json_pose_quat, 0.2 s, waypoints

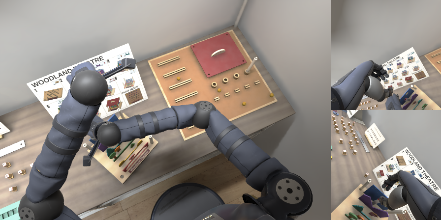R 576 129 197, 2 0 -100, 91 42 2, 23, tips 15 28 125, 23 66 125, 6 66 126, -10 40 66, -21 39 60. L 610 26 446, 0 0 -100, -100 0 0, 30, tips 15 -24 124, 21 -69 126, 4 -69 125, -12 -70 122, -27 -72 109. Base. Camera 249 27 1083, 28 -19 -94, -56 -83 0
{"right": {"position": [0.576, 0.129, 0.197], "rotation": [0.009, 0.539, 0.842, 0.008], "gripper": 0.023, "thumb": [0.015, 0.028, 0.125], "index": [0.023, 0.066, 0.125], "middle": [0.006, 0.066, 0.126], "ring": [-0.010, 0.040, 0.066], "little": [-0.021, 0.039, 0.060]}, "left": {"position": [0.610, 0.026, 0.446], "rotation": [0.001, 0.707, -0.707, 0.000], "gripper": 0.030, "thumb": [0.015, -0.024, 0.124], "index": [0.021, -0.069, 0.126], "middle": [0.004, -0.069, 0.125], "ring": [-0.012, -0.070, 0.122], "little": [-0.027, -0.072, 0.109]}, "base": [0.000, 0.000, 0.000]}

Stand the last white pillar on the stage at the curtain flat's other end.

{"right": {"position": [0.571, 0.077, 0.195], "rotation": [0.004, 0.546, 0.838, 0.008], "little": [-0.021, 0.040, 0.060]}, "left": {"position": [0.610, 0.025, 0.446], "rotation": [0.000, 0.707, -0.707, 0.000], "gripper": 0.029}}
